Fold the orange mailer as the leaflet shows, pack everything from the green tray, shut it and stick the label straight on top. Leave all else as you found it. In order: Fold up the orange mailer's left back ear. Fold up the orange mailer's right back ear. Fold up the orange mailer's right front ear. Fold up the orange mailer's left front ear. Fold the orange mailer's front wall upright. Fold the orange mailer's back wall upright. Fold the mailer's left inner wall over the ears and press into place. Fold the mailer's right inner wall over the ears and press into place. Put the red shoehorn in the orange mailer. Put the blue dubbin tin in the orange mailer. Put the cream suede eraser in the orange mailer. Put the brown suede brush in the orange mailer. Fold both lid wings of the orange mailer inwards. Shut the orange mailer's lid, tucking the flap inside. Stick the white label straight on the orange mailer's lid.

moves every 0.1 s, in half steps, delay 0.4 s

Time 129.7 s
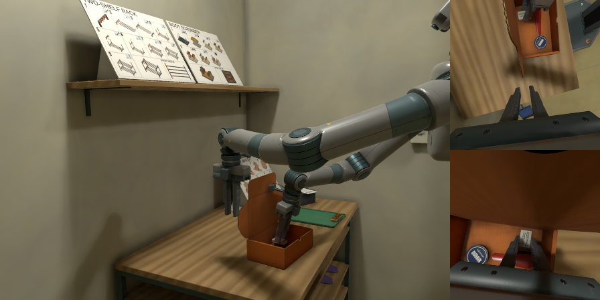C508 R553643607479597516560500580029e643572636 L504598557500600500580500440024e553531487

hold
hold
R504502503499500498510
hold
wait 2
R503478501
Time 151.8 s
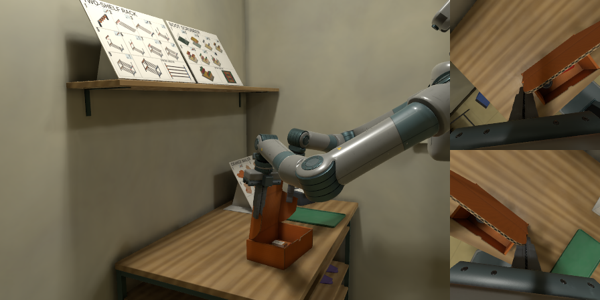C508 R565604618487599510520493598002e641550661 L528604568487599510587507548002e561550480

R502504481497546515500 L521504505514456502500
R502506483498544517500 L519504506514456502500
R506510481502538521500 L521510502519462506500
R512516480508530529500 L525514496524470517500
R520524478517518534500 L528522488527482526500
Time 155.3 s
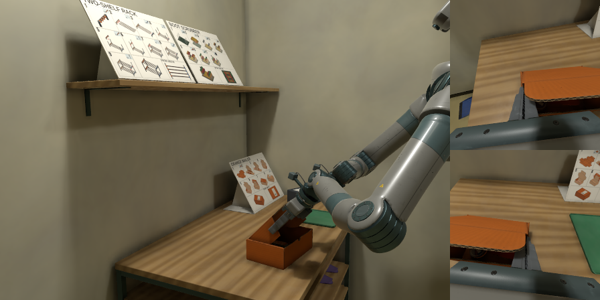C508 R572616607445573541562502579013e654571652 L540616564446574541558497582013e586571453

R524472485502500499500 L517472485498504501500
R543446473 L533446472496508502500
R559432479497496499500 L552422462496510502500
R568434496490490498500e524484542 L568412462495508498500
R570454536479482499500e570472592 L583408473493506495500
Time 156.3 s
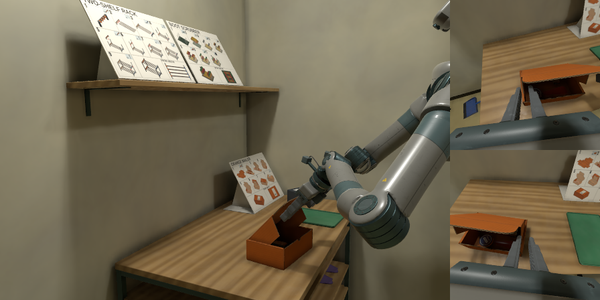C508 R583604606443576532556507582020e657569657 L552599557449575542562499578020e584566446

hold
R501496497
hold
hold
R487502514487488500540 L519480528500500500540
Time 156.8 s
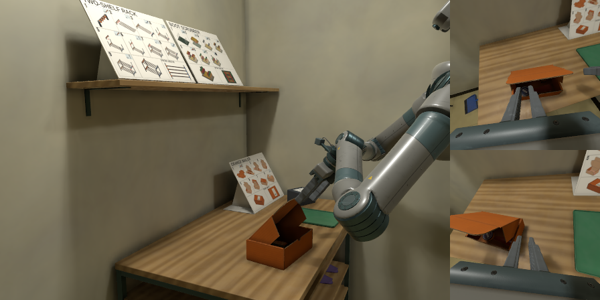C508 R589603620439579508543525587020e681559680 L564588564451578539562500578020e579568460

R468504525476478501540 L534466552500500500540e481510589
R448506534467472501540 L540460560500500500540e480510605
R432506533462468501540 L534464552500500500540e486506591
R421504530461468502540 L521476532500500500540e492502558
R415502528459468503538 L512488514500500500535
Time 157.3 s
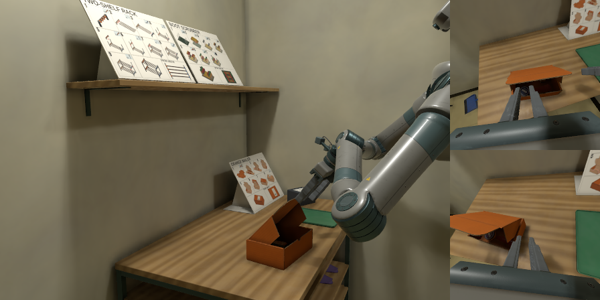C508 R587603620439579504540527587037e682558681 L565586565451578540562499578040e579568462

R417500527462470504500
R418498529464474505500e460486496
R420498523464474505500e451512478
R421500514464472505500e439536460
R416502489469476505500e420542445
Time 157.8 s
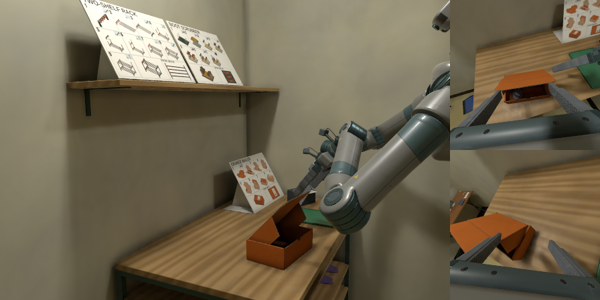C508 R573605626442575469521550584128e686547689 L571581574451578539562500578128e576570478

R410506461476482506500e403540435
R409510428486490503500
R412516404
R420516393
R427518394
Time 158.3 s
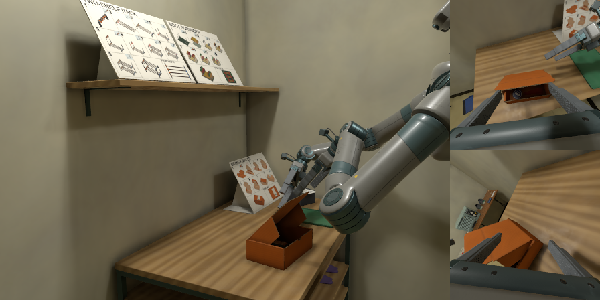C508 R554607628450562440503571570128e671550682 L571581574451578539562500578128e576570479

R439514408
R453512425
R469506453
R484502474
hold
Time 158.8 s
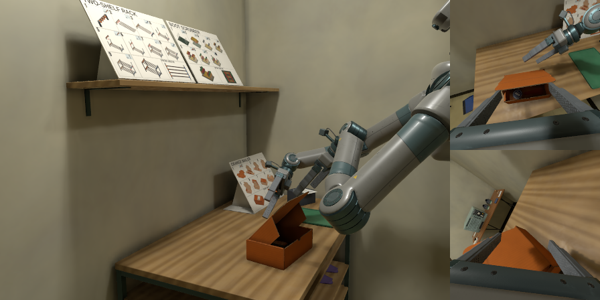C508 R537610608451560437502573568128e653554668 L570581573451578539562500578128e576570479

R503498496
hold
hold
hold
R513510486505494504500e501504497 L496508505505498506500
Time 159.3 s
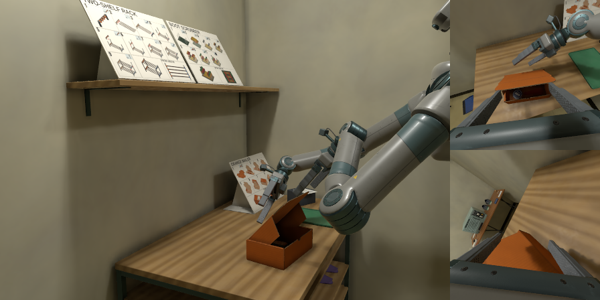C508 R533612602450560437502573568128e648555663 L570581573451578539562500578128e576570479

R526522476507488510500e507512496 L489518510509498513500
R532528470508486512500 L488524511514496518500
R531526473507488510500 L489522510514498518500
R525520478505492506500 L492512506509498513500
R520516483 L497506504
R515510490501498502500 L494506505
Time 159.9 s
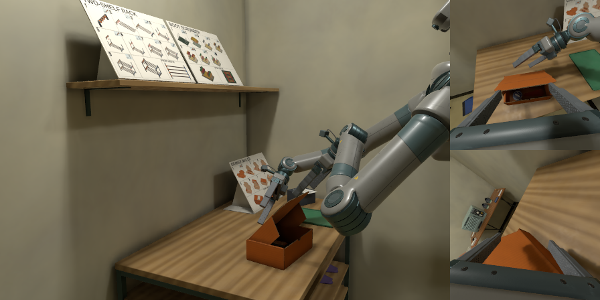C508 R534613600451560437498572570128e649556664 L569583574448575541562500579128e577571477

L493512508
L491514509
L494514505
L497514504504500503500
R502498499 L502516499505500504500
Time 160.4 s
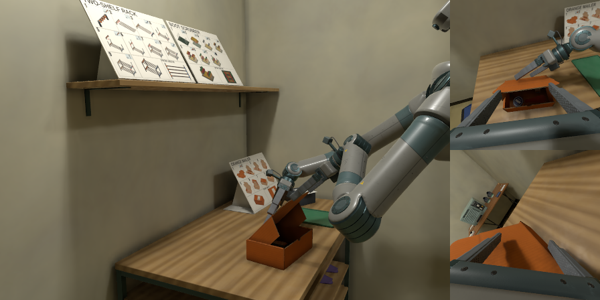C508 R539618596452560436491569572128e652559663 L567586576442568544561500580128e581574473

L505522497505500506500
L508528494506500508500
L512540492511500512500
L514552488513500516500
L512562489515500519500e552524439
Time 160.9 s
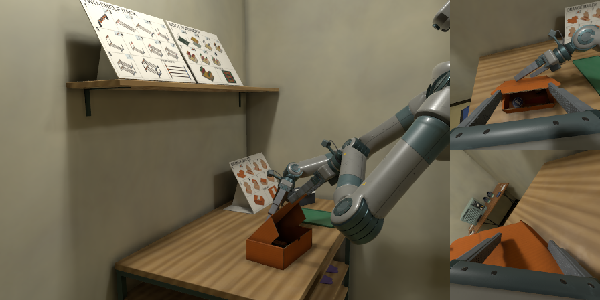C508 R539618596451560437490569572128e652559663 L567589577441567545561500580128e583575471

L508568494517498520500e554522443
L500572500517498520500
L494572505515498521500
L490566507514500518500
R507500492 L487560509510500515500
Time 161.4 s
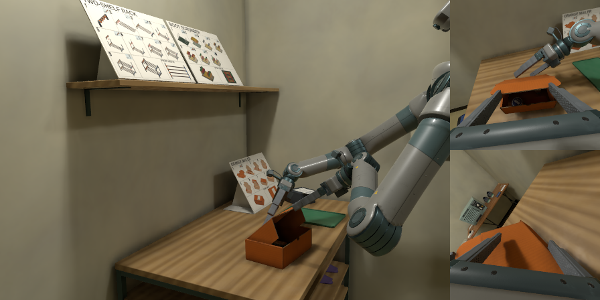C508 R539618597451560437490568573128e652559663 L570596574435556550561500579128e592580460

R507508492 L484552513
R507516492500498500500 L481548515503498505500
R507524492502496504500 L481550515e501508515
R509528491504492507500 L484556513
R509526491505492506500 L488554511
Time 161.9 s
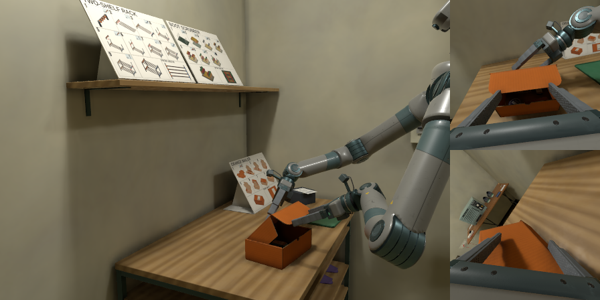C508 R539618597451560437490568573128e652559663 L568610575428542555561500579128e601583455

R512524492506492508500 L490548507
R512524492506492508500 L496532505500500500500
R512524492505492506500
R510526493505492504500 L502504499
R510528493505494504500 L504500495
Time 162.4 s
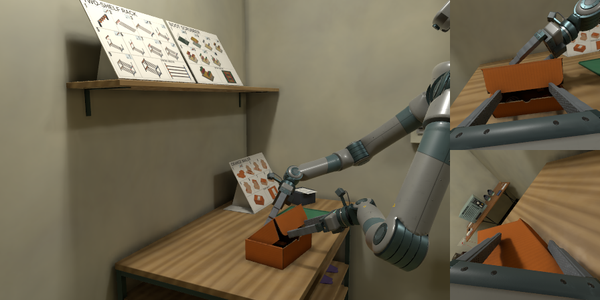C508 R540622596451560436486566573128e652561662 L565620578427541555561500580128e602585457

R510530493505494504500 L512496489
R510528493506494503500 L520492483
R510530493506492503500 L530488475e506496481
R508528494507492505500 L537484472
R511524490511488512500 L537482472
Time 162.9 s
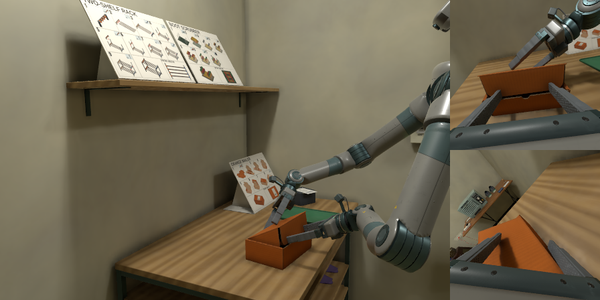C508 R540626595451559437478562575128e653564660 L565625578428541556561500579128e604586457

R514520488516482519500 L533482476
R514520488516482519500 L523484484
R512522492512484514500 L515488490
R508522494506490508500
R505518497
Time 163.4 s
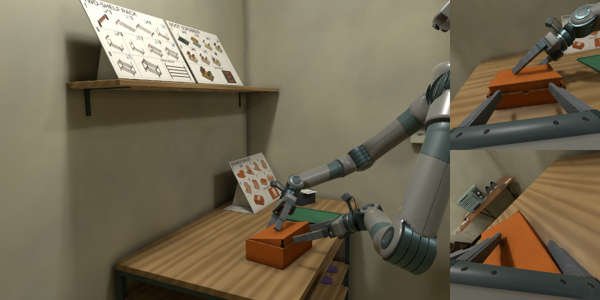C508 R542631594451560436472558576128e654567657 L570623574428541555561500580128e606586453

R504514498503498501500
R504512500
hold
hold
hold
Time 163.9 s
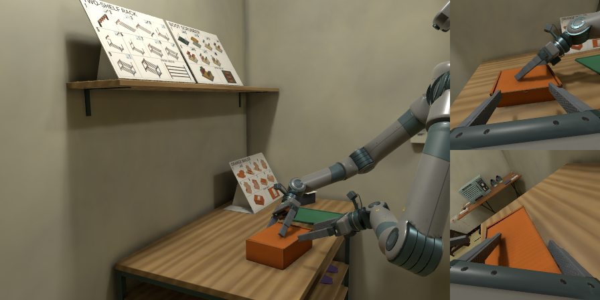C508 R543634592452559436459550576128e655569655 L573620571428541555561500580128e607585451

hold
L500500500
hold
hold
L500498500
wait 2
R502476504e495478521 L505462497
R501440511e494460541 L506426495
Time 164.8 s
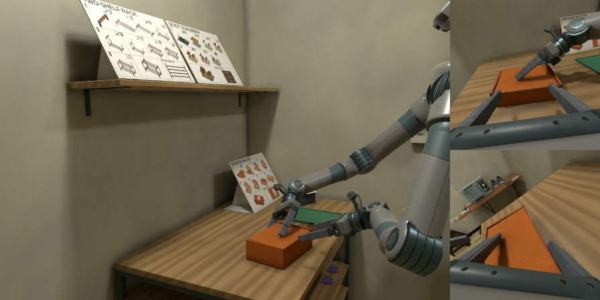C508 R543634592452559435459551576128e655569655 L573621571427541555561500580128e607585451

R507400530 L495402491497500495500
R519384551 L483406489492500488500e441464503
R537398571509500500500 L463434490486502478500
R545422587516502501500 L451464492479504468500
R554454600528504501500 L437490492475504461500
R559482609538504503500 L430500491474504459500
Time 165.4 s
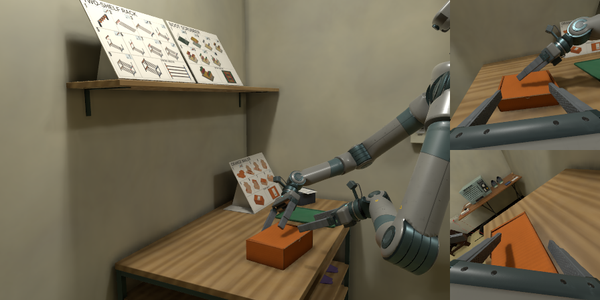C508 R543625595452560436460549577128e655564661 L573610570428543555561499580128e604584451

R561498615544504502500 L426506488473504457500
R563504618547506503500e553448558 L426506488474504457500
R564508620548506502500e553454551 L426506487473504456500
R564508620548506502500 L427504488474504455500
R565508622548506502500 L426502488474504455500
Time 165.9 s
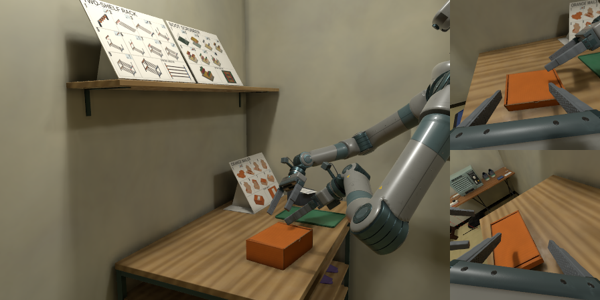C508 R554613617449571451461531587128e667550680 L559605568444568547562497578128e584570454

R565508622547506500500 L428502488475504456500
R565506622548506502500 L428502488475504456500
R565506622548506502500 L428500488473504457500
R565504622548508502500 L428498488474504457500
R565504622548508502500 L430498487473504457500
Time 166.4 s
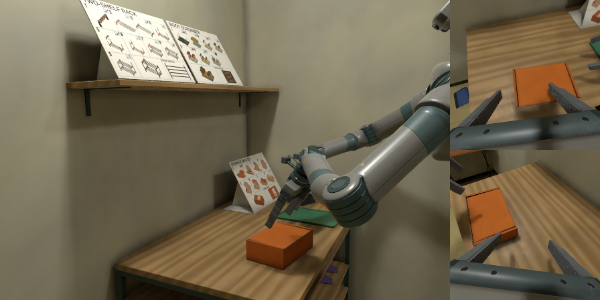C508 R566615640446581478464502593128e677543689 L544606566467588535562492578128e572558458

R565502622548508502500e553486515 L438498489478504462500
R565502622548508502500 L450496490482502469500
R565500622548506502500 L469496491488502481500
R566500619548506502500
R566498619550506501500
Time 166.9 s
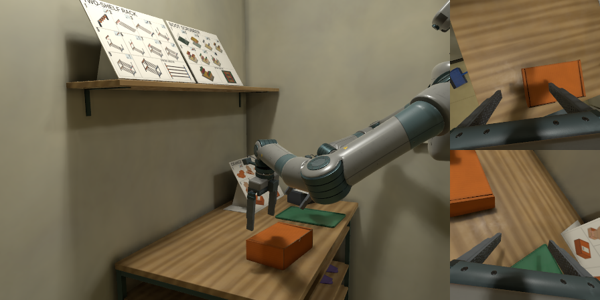C508 R579616665445583509469470590128e690540694 L529607564497598518562488578128e562548471

R566498619551508503500
R566496619549508504500e542498503
R566496619549508504500
R568498618548506502500 L500500500
R570500614548506502500
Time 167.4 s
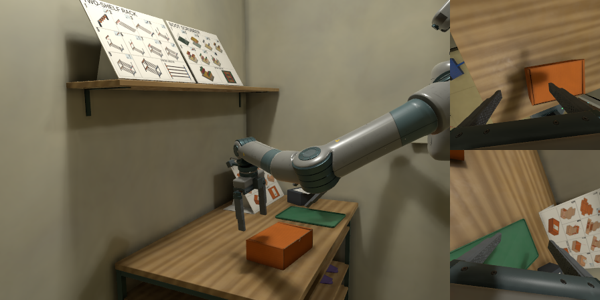C508 R594617694445572542474437574128e705538696 L523607563509599511561486578128e558543481

R579508610546506501500
R587516604539506502500
R590522595535506502500e537510492
R587524586532504501500e530510493
R573522568526504502500
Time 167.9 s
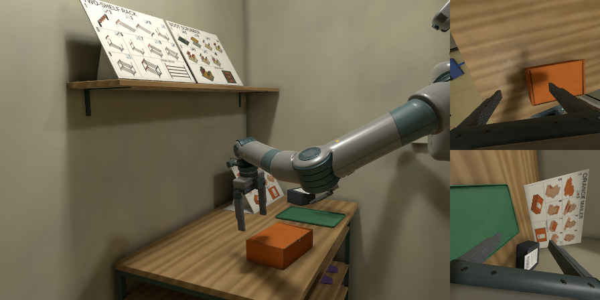C508 R608617718446553566478416549128e714538696 L523607563508599511561486578128e558544481

R558518551521502501500
R536510531
R519504515
hold
hold
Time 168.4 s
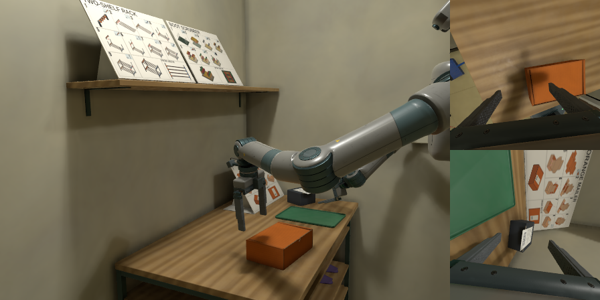C508 R623622735448537577481407532128e721540695 L523607563508599511561486578128e558544481

hold
hold
R501496497
L502498495
R500494496
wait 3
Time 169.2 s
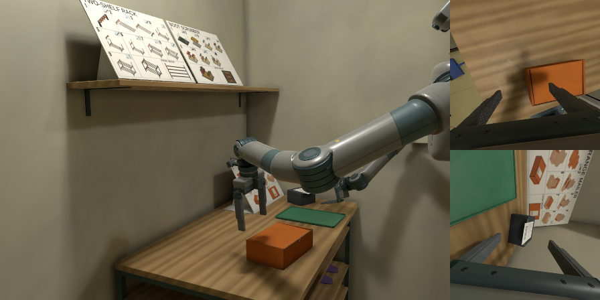C508 R626623738448535578480406529128e722541694 L523607563508599511561486578128e558544481

R486508516507502505460
R472516533514502509460
R467520540514502511460
R469516536511502508460
R474510533506502503460
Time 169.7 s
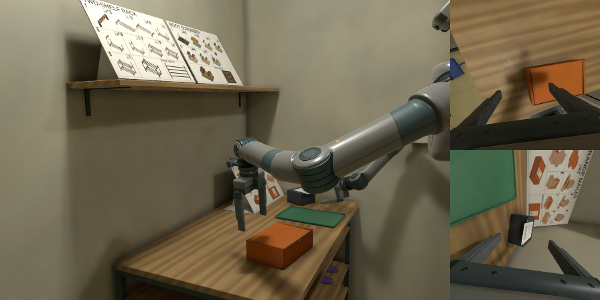C508 R626623738448535578481406529128e722541694 L523607563508599511561486578128e558544481

R479504529503500501485
R488498520
R494498510500500500500
hold
hold
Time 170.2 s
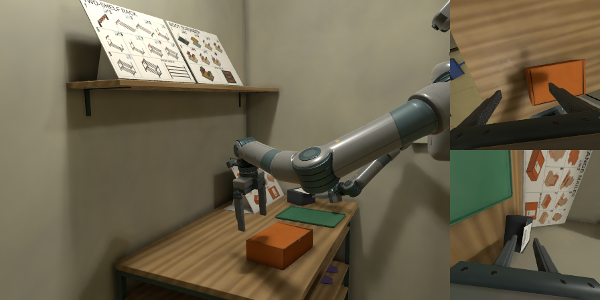C508 R620627746447526581486403521040e716548691 L523607563508599511561486578128e558544481

R501496497
hold
R501496497500500500460
hold
hold
hold
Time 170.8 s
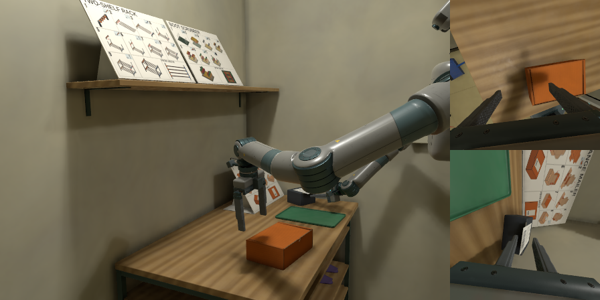C508 R618627748447526581486403521040e714549691 L523607563508599511561486578128e558544480

hold
hold
R503490496
R503478496
R506460490e509474513
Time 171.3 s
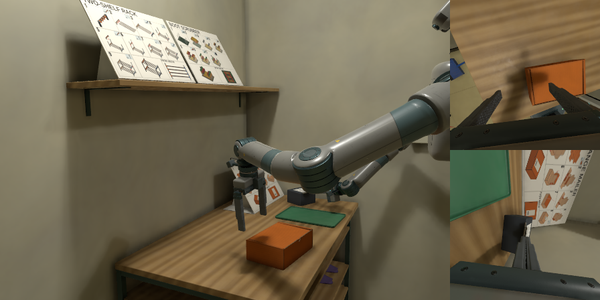C508 R618627748447526581486403521000e714549691 L523607563508599511561486578128e558544480

R512448480 Le496492505
R516434462
R517426437
R504430412500496500500
R481450388500494500500
R459474373501492502500e473524491
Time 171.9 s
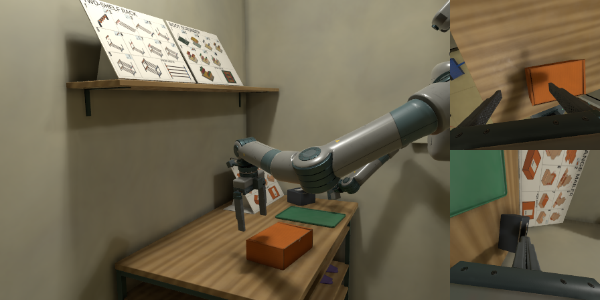C508 R619622747448526581486403521000e716545693 L523607563508599511561486578128e558543480

R445488367501492502500e454540485
R441494364501492502500e445548481
R441496364500492500500e441552477
R443496363502492499500e438556471
R441494364503492501500e433558467
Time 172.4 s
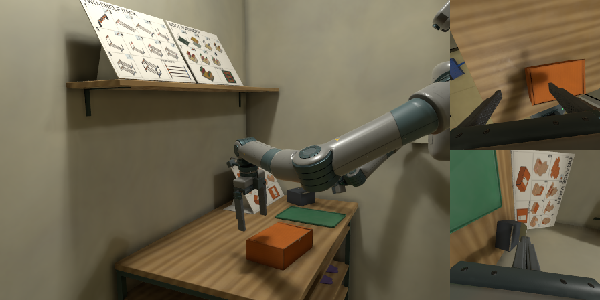C508 R617610726445526579485403522000e718543694 L523607563508599511561486578128e558543480

R441496364501490502500e430556464
R441496364501490502500
R441496364500490500500
R443496363500492500500e421558448
R443496363500492500500e419554443
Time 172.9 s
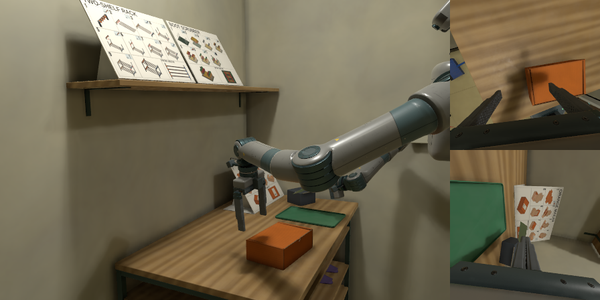C508 R604610698440526576484403520000e705554688 L523607563508599511561486578128e558543480

R443496363500492500500e416552438
R442496366500492500500e416550433
R442496366500492500500e418548428
R442496366500490500500e418546423
R443498363500490500500e419542418
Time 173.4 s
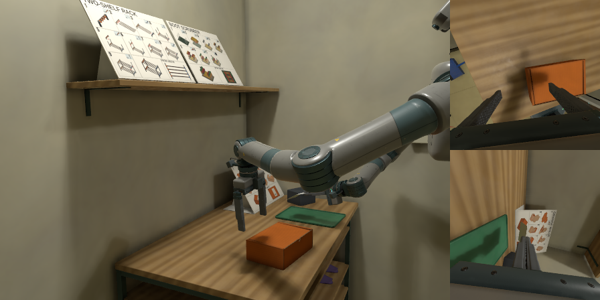C508 R593610673436526572483403519000e693563680 L523607563508599511561486578128e558543480

R444498365500490500500e419538413
R443496363501490502500e420534411
R442496366501492502500e423530407
R444496365500490500500e424524402
R444496365498492501500e428520400
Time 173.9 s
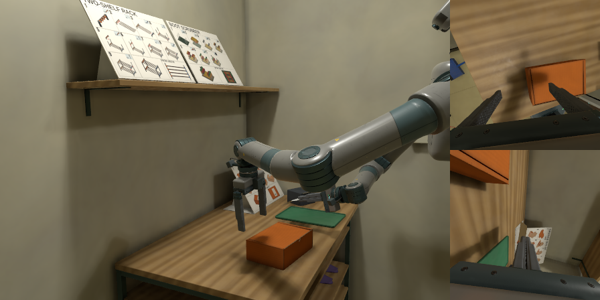C508 R581610645432526568481403518000e676573665 L523607562508599511561486578128e558543480

R444496365498490501500e431516396
R445496367500490500500e434512394
R446498370500490500500e440506396
R459504386
R481516411497494499500
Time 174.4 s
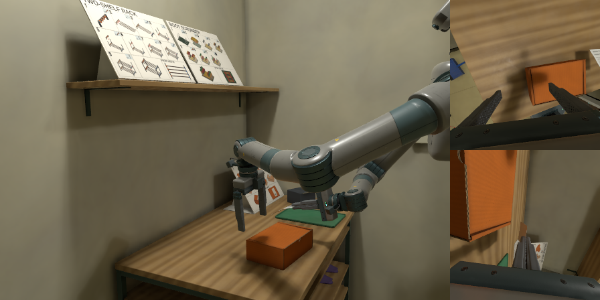C508 R567609614427525564481403517000e658581641 L523607562508599511561486578128e558543480

R499522442
hold
R506508490500498500500
hold
hold
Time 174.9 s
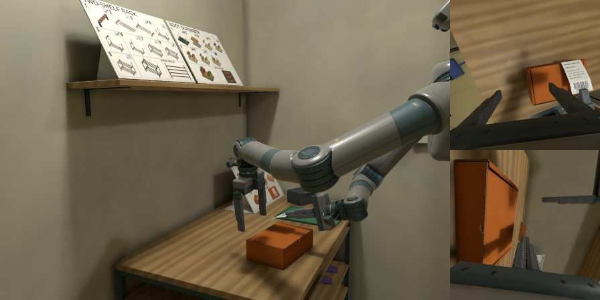C508 R558611590424525560480403516000e650583623 L523607562508599511561486578128e558543480

hold
hold
hold
R504498503
R505498504
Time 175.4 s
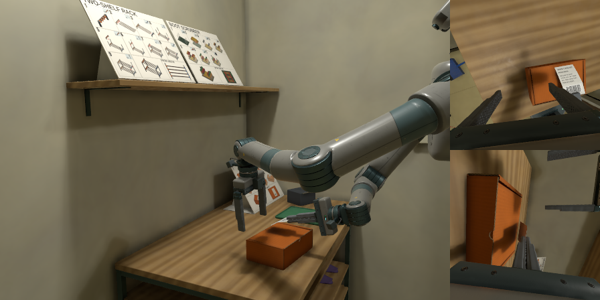C508 R558613588424526559480403516000e650583622 L523607562508599511561486578128e558543480

hold
hold
hold
R509506500 L503496501500500500460
R513514500 L506498503500500500460
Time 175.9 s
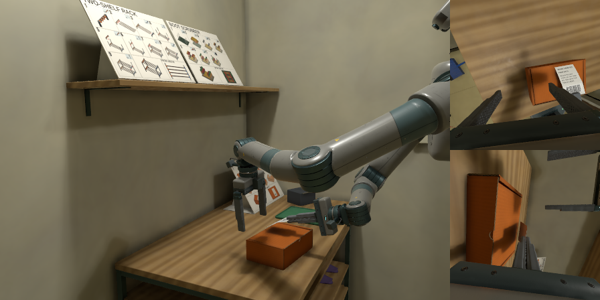C508 R559613588424526559480403516000e650583622 L523607562508599511561486578128e558543480

R513520500 L521504527500498500460
R511520499 L542512555498498501460
R510522497 L559520584498500501460
R510524497 L573524602496500502460
R511524494 L577526609496500502476
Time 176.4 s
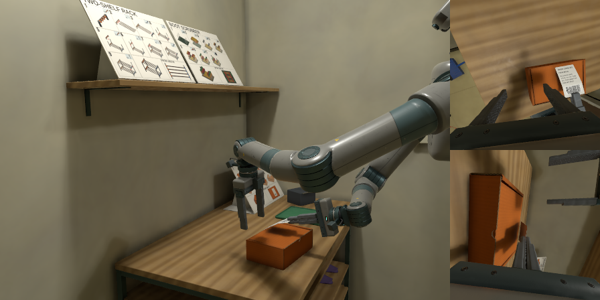C508 R560615588424526559480403516000e651584622 L524607563509599511561486578088e558543481

R511524494 L579528610
R512524492 L577532609499500503500
R511526494e503504492 L573540602497500504500
R511526494 L555552575491498509500
R507522496 L535562547486498512500
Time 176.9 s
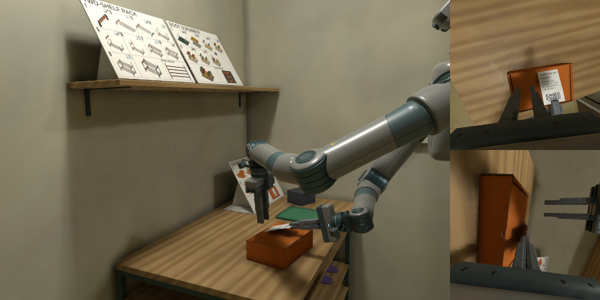C508 R561619587424526559480403516000e653585621 L535612581508599509561488579026e559547493

R506514499 L518558522486500512500
R504506498 L509546509489500510500
L504532500
L504524498
L502514499
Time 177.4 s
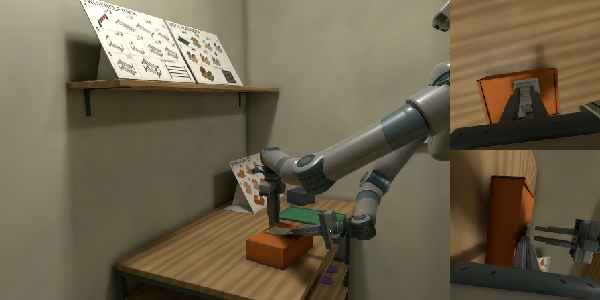C508 R563625586424526559480403515000e654587618 L547622597503600503560495580026e565552511

L502508499
hold
hold
R505494497500500500514
R511488494
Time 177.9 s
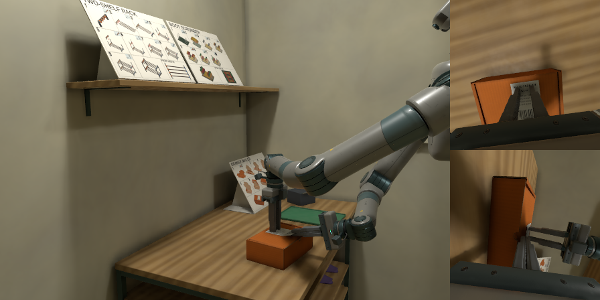C508 R563625586424526559480403516000e654587618 L547628598500600500561500580026e567555515

R525492483
R542492476
R557482489e539522509
R565470516e566530527 Le498496505
R574458547e599538543
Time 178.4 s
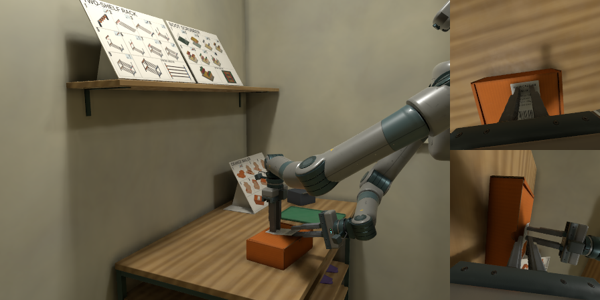C508 R563624586423525559480403515013e654587618 L547628598500600500561500580026e567555515

R580448567e623540551 L502504499
R586442579e630534559 L502494499
R589440585e630524559 L504484498
R590438586e614510567 L516474487
R589438585e610502565 L529470478
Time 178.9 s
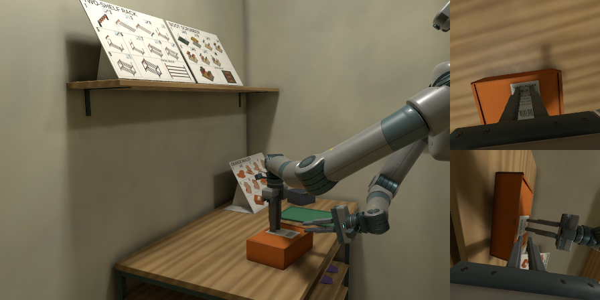C508 R577618589424527559479404516014e669593623 L547628598500600500561500580026e567554515

R585442578e605496559 L540482468
R577448571 L543498466
R563458557 L532516475
R546468546 L519526488
R528480528 L506528495
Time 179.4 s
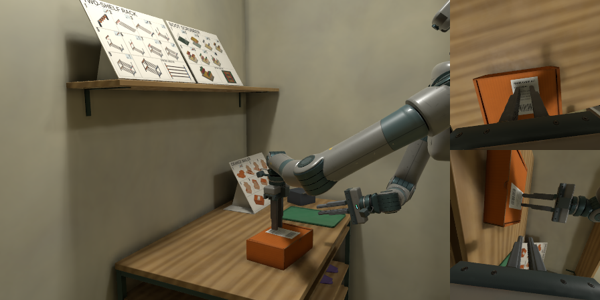C508 R595606606423527558479404516014e693596636 L551624595500600500561500580026e566554511

L502522499
L502500499
L504484495
L516474487
L530468475
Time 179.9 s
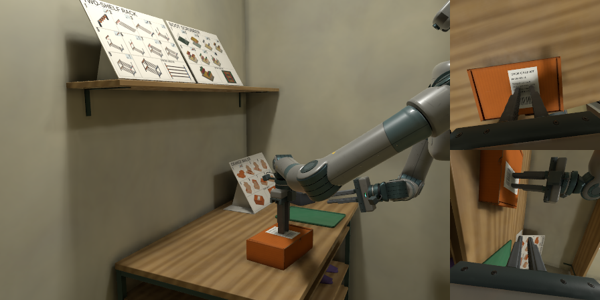C508 R603600615423526559479403516014e703594643 L555628592500600500560500580026e567557508

L542482467
L545498465
L532516475
L519526485
L508530494
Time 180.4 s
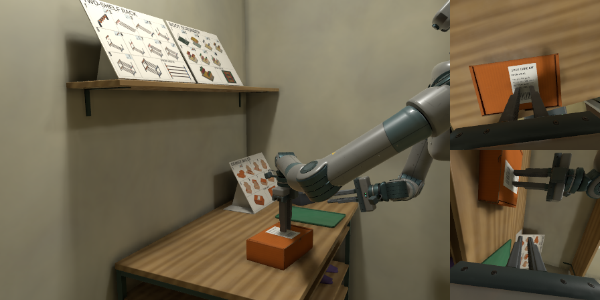C508 R604600615424526559480403516014e703594644 L558624589500600500560500580026e567557505

L504524498
L502502499
L502482499501500497500
L500452496509500491500
L492422488516500487500e475472456
